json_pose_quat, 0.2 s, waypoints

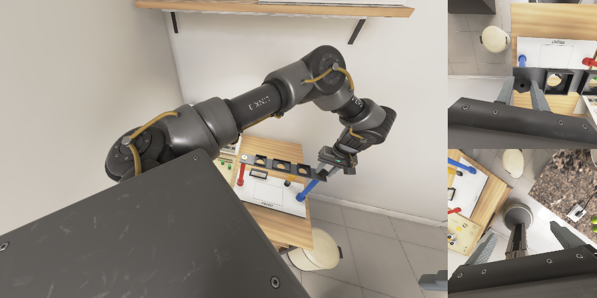R 351 -161 536, 0 0 -100, 0 -100 0, 110. L 635 132 295, 0 0 -100, -52 86 0, 33. Base. Head 58 49. Camera 92 66 833, 35 56 -75, 85 -53 0
{"right": {"position": [0.351, -0.161, 0.536], "rotation": [0.001, -1.000, 0.000, 0.000], "gripper": 0.110}, "left": {"position": [0.635, 0.132, 0.295], "rotation": [0.001, -0.267, 0.964, -0.001], "gripper": 0.033}, "base": [0.000, 0.000, 0.000], "head": [1.008, 0.848]}

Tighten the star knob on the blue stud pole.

{"right": {"position": [0.352, -0.160, 0.536]}, "left": {"position": [0.635, 0.132, 0.294], "rotation": [0.001, -0.270, 0.963, -0.002], "gripper": 0.000}, "head": [1.006, 0.849]}
